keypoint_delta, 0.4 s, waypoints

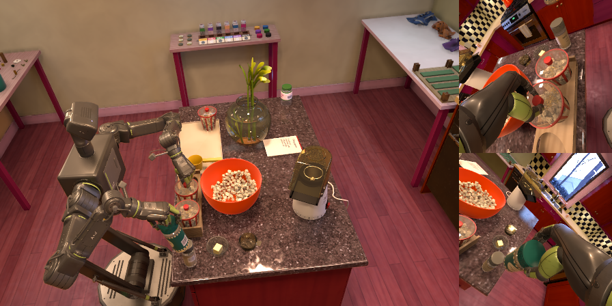R -292 1017 786, 21 98 0, 95 -20 25, 56, tips 14 10 124, 24 82 126, 6 82 125, -10 43 56, -22 41 51. L -286 1191 1141, 0 100 0, -65 0 76, 9, tips 16 -31 124, 15 -64 125, 7 -45 62, -10 -43 56, -22 -42 51. Base. Camera 2267, -5 66 75, 100 7 0

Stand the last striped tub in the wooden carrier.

R500500500514496504485502496t502534493i499484498m500483496r499500500l500500500 L500506500505500493494500506t501479492i504522492m500500500r500500500l501500500 B500500500
